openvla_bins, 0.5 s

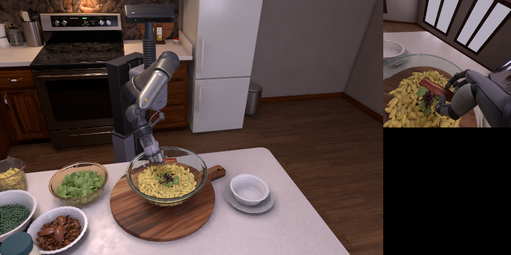R -112 127 1039, 33 74 58, 25 53 -81, 11, tips 14 22 91, 16 54 92, 5 38 52, -9 36 47. Camera 827, 4 -85 -53

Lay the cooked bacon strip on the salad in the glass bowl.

133 169 147 128 128 128 0 128 128 128 128 128 128 128 128 128 128 128 128
